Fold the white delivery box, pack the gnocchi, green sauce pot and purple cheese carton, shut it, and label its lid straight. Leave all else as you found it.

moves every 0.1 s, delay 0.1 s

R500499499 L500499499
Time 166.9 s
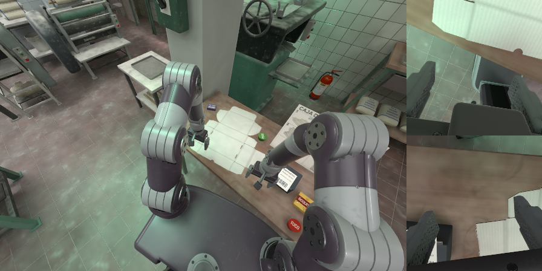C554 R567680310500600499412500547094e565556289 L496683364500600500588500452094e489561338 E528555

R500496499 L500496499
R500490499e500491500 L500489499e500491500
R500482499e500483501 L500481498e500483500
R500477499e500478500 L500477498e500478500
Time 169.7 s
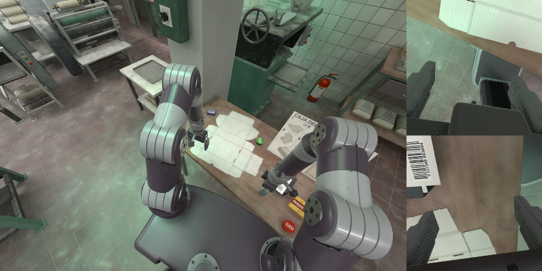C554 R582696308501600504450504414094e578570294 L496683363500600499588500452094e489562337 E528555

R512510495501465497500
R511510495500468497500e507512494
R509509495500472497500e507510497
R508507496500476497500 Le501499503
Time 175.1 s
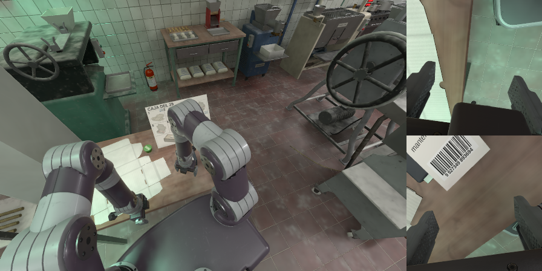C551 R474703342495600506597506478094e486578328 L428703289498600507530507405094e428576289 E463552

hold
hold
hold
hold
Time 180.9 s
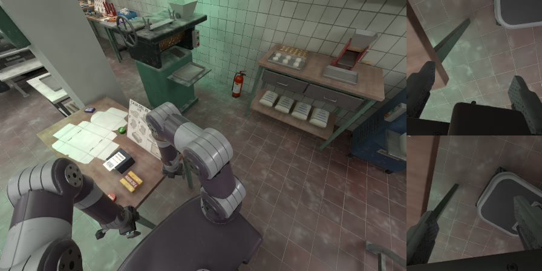C551 R463703339495600505599506488094e474578325 L423703282497600506540507408094e420576280 E457552

B491437535
B492440533
B492444531
B492447529
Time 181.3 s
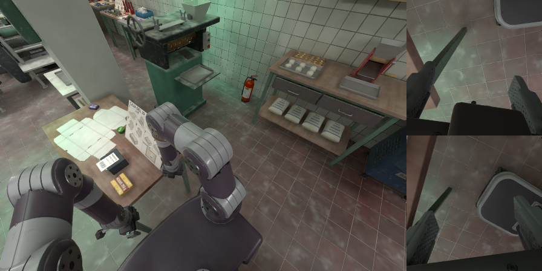C551 R463703339495600505599506488094e474578325 L422703282497600506540507408094e420576280 E457552

B493451527
B493455525
B494460523
B495464521
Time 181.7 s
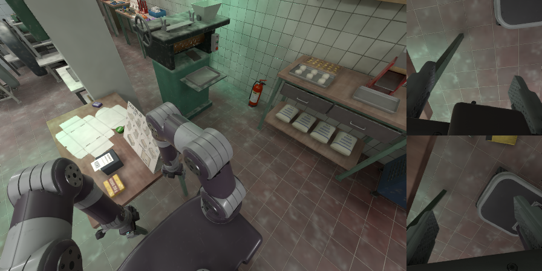C551 R463703338495600505599506488094e475578325 L422703281497600506540507408094e421576280 E457552

B495469518
B495474515
B496478512
B498483509
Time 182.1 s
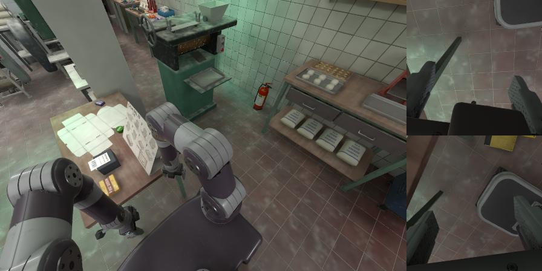C551 R463703338495600505599506488094e476578326 L423703281497600506540507408094e423576281 E457552

B499489506
B499494503
hold
B500499501
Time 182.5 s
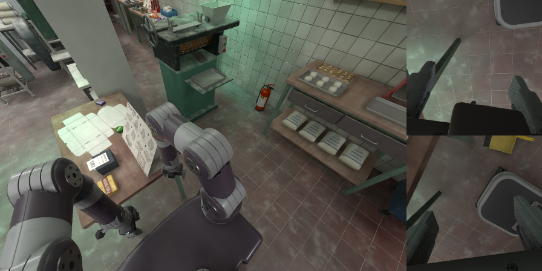C551 R463703338495600505599506488094e476578326 L423703281497600506540507408094e423576281 E457552

hold
B499498501
B499496502
B499495503
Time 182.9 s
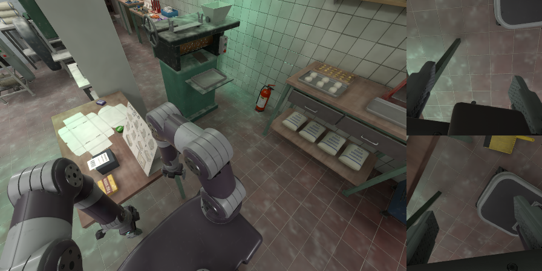C551 R464703339495600505599506488094e477578326 L423703282497600506540507408094e423576281 E457552

B499495503
B499494503
B499493504
B499492504
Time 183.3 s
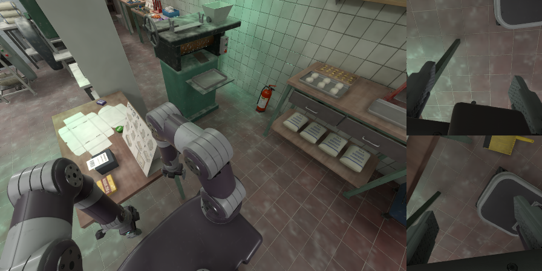C551 R463703339495600505599506488094e476578326 L423703282497600506540507408094e423576281 E457552

B499492504
B499492505
B498491506
B498490505
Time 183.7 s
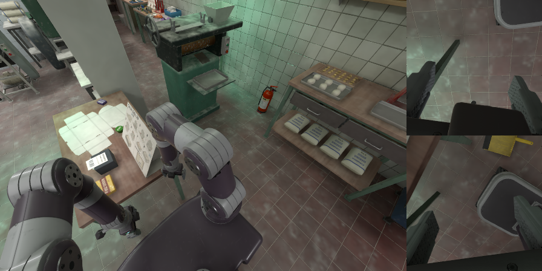C551 R463703339495600505599506488094e477578326 L423703281497600506540507408094e423576281 E457552

B498490505
B498490506
B498490506
B499489506
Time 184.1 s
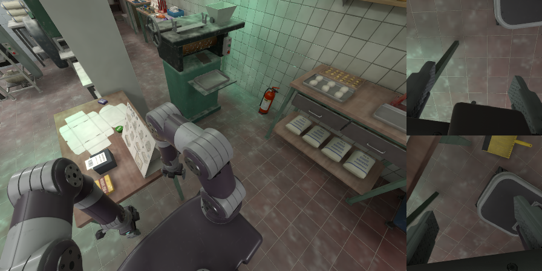C551 R463703339495600505599506488094e476578326 L423703281497600506540507408094e423576281 E457552

B499489506
B498490506
B498490506
B498490506
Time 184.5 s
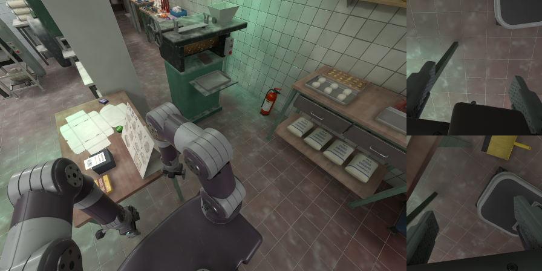C551 R463703338495600505599506488094e476578326 L423703281497600506540507408094e423576281 E457552

B498490505
B498490505
B499491505
B499491505
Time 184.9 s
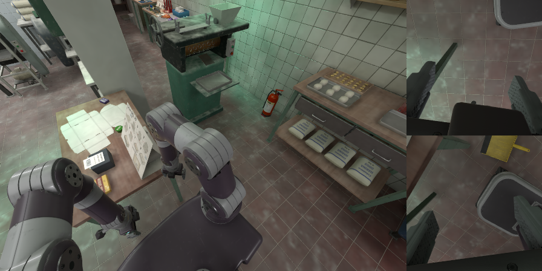C551 R463703339495600505599506488094e476578326 L423703282497600506540507408094e423576281 E457552

B499492505
B499493504
B499494503
B499494503
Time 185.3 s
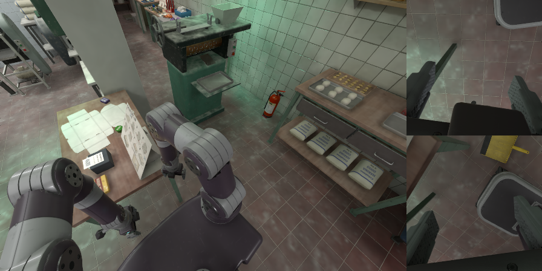C551 R463703339495600505599506488094e477578326 L423703281497600506540507408094e423576281 E457552

B499494503
B499495503
B499497502
B499498501
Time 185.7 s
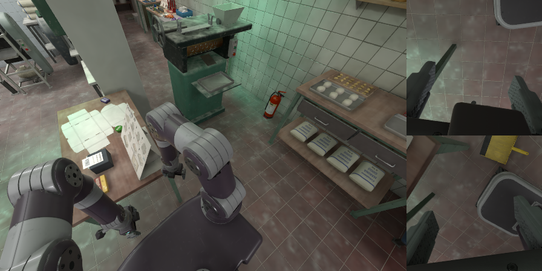C551 R463703339495600505599506488094e476578326 L423703281497600506540507408094e423576281 E457552

hold
B500499501
hold
hold
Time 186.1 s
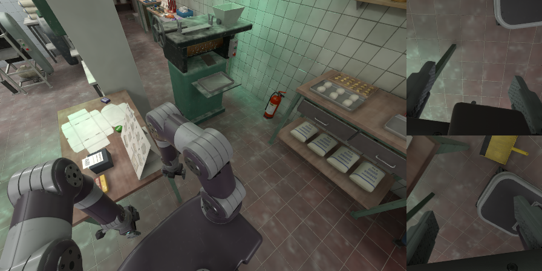C551 R463703339495600505599506488094e477578326 L423703282497600506540507408094e423576281 E457552

hold
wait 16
E505500
E526501
E558503
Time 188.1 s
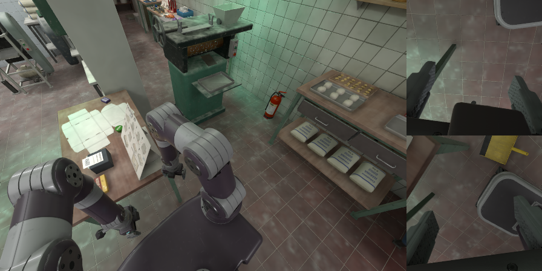C551 R464703339495600505599506488094e477578326 L423703282497600506539507408094e423576282 E457552

E591506
E614508
E621508
E609507
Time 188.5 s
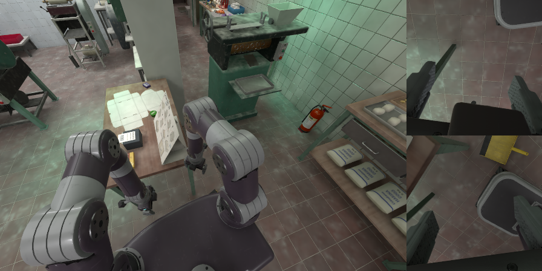C552 R499703346497600506590506457094e508577330 L443703305499600507508507401094e443576304 E476553

E582505
hold
hold
hold
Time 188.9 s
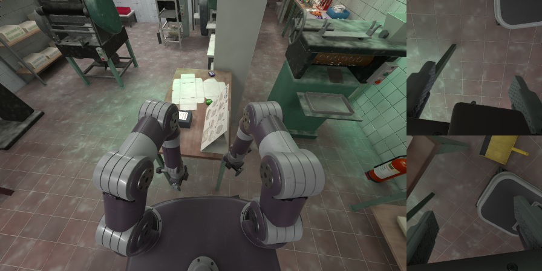C554 R543703338499600507566506425094e545577320 L475703322502600507469507405094e475576322 E499554

hold
hold
hold
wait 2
B498499501
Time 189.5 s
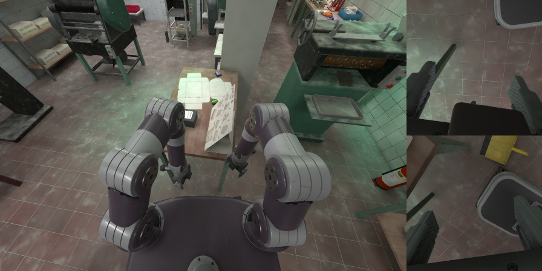C554 R546703337500600507564506424094e547577319 L477703323502600506466507406094e477576323 E500554

B496498502
B494497502
B493496503
B492496503
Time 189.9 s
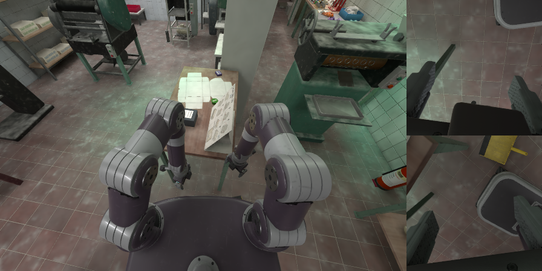C554 R546703337500600507564506424094e547577319 L477703323502600506466507406094e477576323 E500554

B492496503
B492496503
B494496503
B496497502
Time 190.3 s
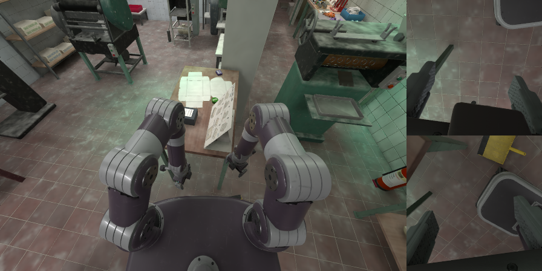C554 R546703337500600507564506424094e547577320 L477703323502600507466507406094e477576323 E500554

B497499501
hold
hold
hold
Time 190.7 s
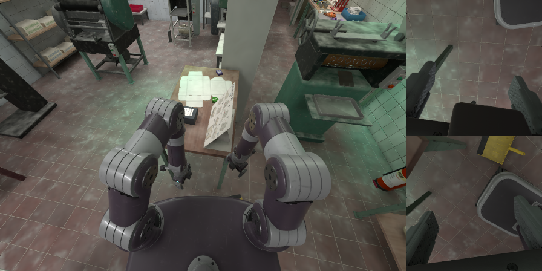C554 R546703337500600507564506424094e547577319 L477703323502600507466507406094e477576323 E500554

hold
hold
hold
hold
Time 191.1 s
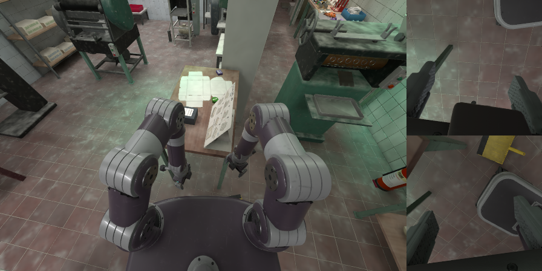C554 R546703337500600507564506424094e547577319 L477703323502600507466507406094e477576323 E500554

hold
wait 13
B494501504
B483501510
B471502517
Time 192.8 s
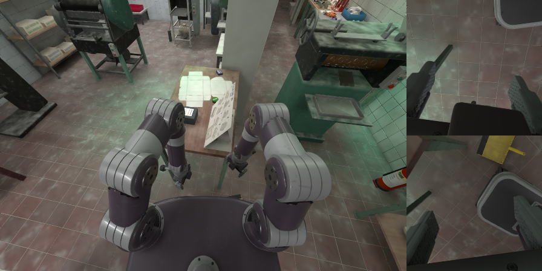C554 R546703337499600507564506424094e547577318 L477703323502600506466507406094e477576322 E500554

B460503524
B451504530
B444504534
B439503537
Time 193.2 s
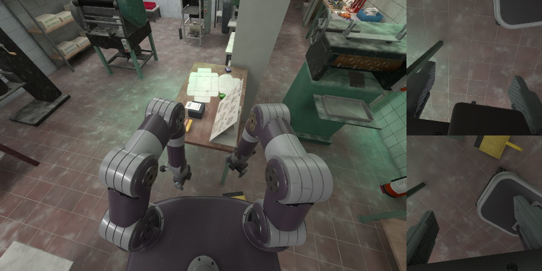C554 R546702336499600507564506424094e547577317 L477703322502600506466507406094e477575321 E500554

B436503538
B436504539
B438504538
B442503535
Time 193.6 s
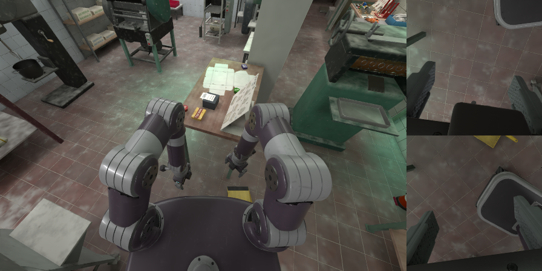C554 R546702337500600507564506424094e547577319 L477703323502600507466507406094e477576323 E500554

B449503531
B457503526
B467502520
B478502514
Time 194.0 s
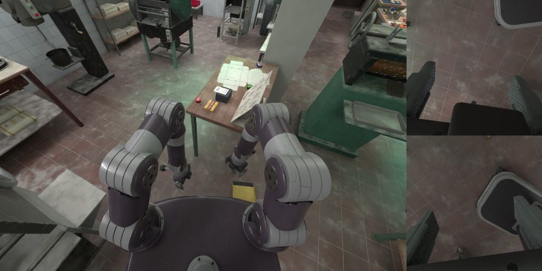C553 R546702338500600508564506424094e547577320 L477702324502600507466507406094e477576323 E500554

B490501507
B497498502
B498494503
B495489506
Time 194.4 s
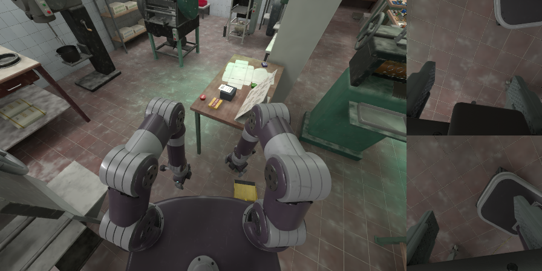C553 R546702338500600508564506424094e548577320 L478702324503600507466507406094e478576324 E500554

B492484509
B489479512
B487475516
B485470519
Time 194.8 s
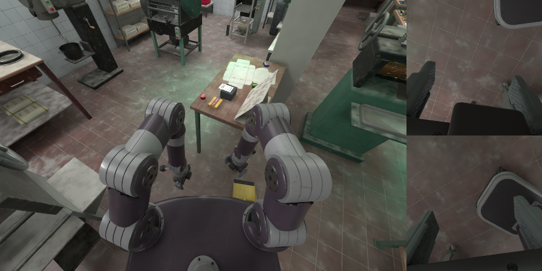C554 R546702337500600507564506424094e548577318 L478703323503600506466507406094e478575322 E500554

B483465521
B481461523
B479458525
B477454528
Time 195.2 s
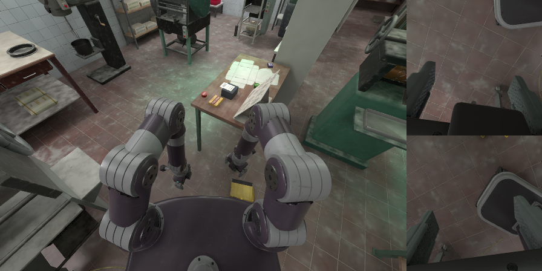C554 R546703337500600507564506424094e548577319 L478703323503600506466507406094e478576322 E500554

B475450530
B474447532
B473444534
B472441535
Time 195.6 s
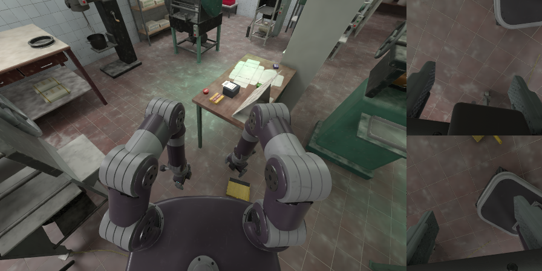C554 R546702337500600507564506424094e550577318 L477703323503600507466507406094e480576321 E500554

B471439536
B470437537
B469436539
B469435539
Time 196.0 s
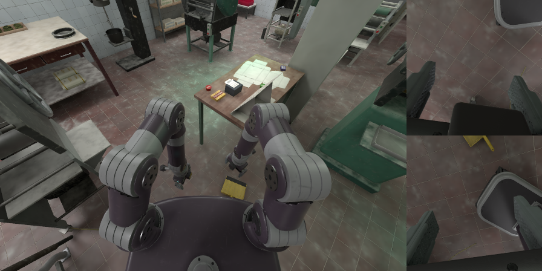C554 R546703337500600507564506424094e547577319 L477703323502600506466507406094e478576323 E500554

B468434539
B468433540
B469434540
B469434539
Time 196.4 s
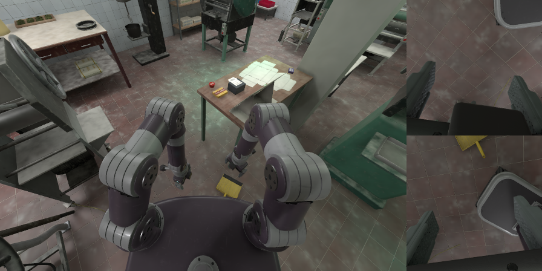C554 R546703337500600507564506424094e547577320 L477703323502600507466507406094e478576323 E500554

B469435539
B469436539
B470438537
B471440536
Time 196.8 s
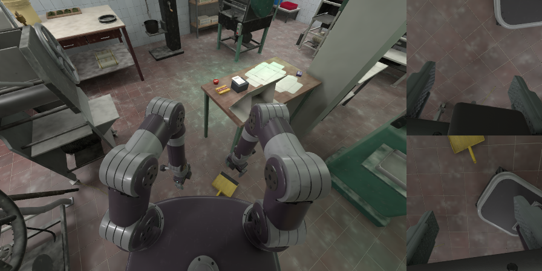C554 R546703337500600507564506424094e547577320 L477703323502600507466507406094e477576323 E500554

B472442535
B473444533
B475447531
B476451530
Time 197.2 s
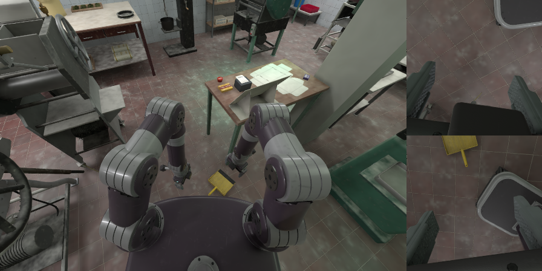C554 R546703337500600507564506424094e549577319 L477703323502600507466507406094e479576322 E500554

B478455528
B479458525
B481462522
B483467520
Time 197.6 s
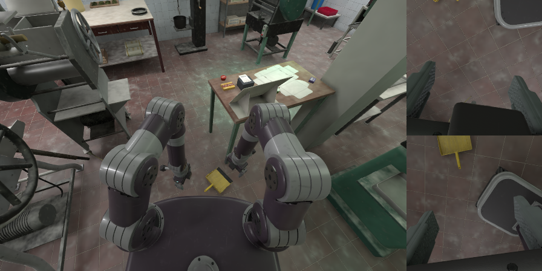C554 R546703337500600507564506424094e548577319 L477703323502600507466507406094e478576322 E500554

B486471518
B488475515
B490480512
B492486509
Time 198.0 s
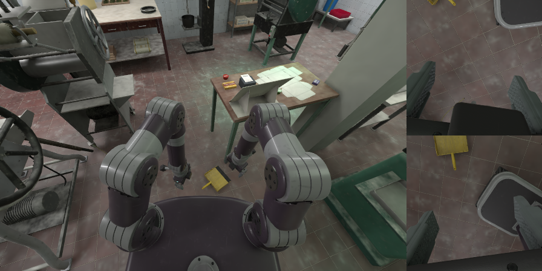C554 R546703337499600507564506424094e547577319 L477703323502600507466507406094e477576323 E500554

B495491506
B498495503
B500497501
B502495501
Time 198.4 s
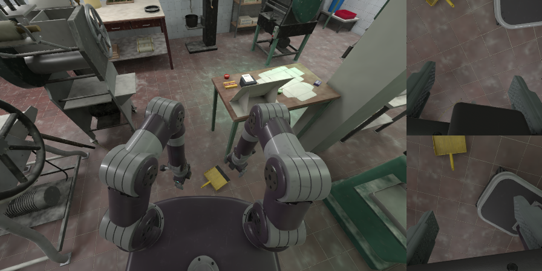C554 R545703338499600507564506424094e546577320 L477702324502600507466507406094e477576323 E500554

B504490503
B507484505
B509479506
B511474507
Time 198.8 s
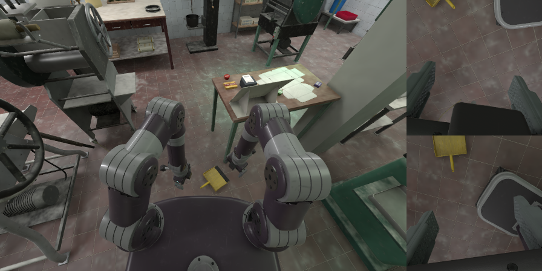C554 R546702337500600507564506424094e548577320 L478703323503600507466507406094e479576323 E500554

B513470509
B515465510
B517461511
B519457513
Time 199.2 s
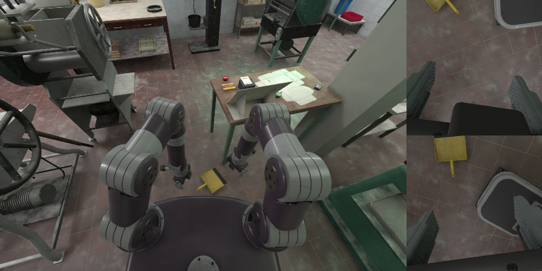C554 R546702337500600507564506424094e548577320 L478703323503600507466507406094e478576323 E500554

B521452514
B522449515
B524446515
B525443516
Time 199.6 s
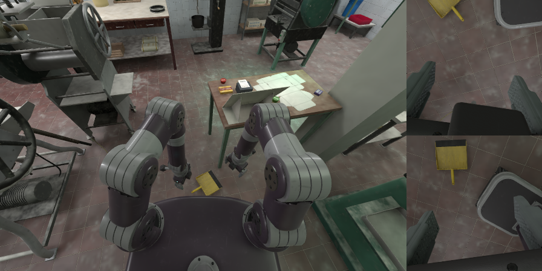C554 R546702337500600507564506424094e548577319 L477703323502600507466507406094e478576323 E500554

B526440517
B527438518
B528437519
B529435519
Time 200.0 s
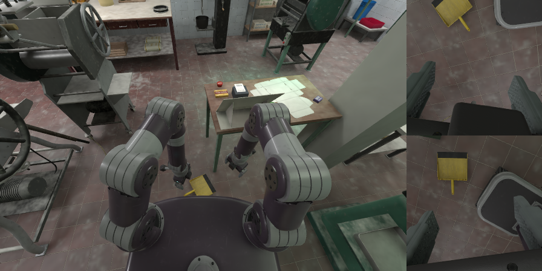C554 R546703337500600507564506424094e547577320 L477703323502600507466507406094e478576323 E500554

B530433519
B530433520
B530433520
B530433519
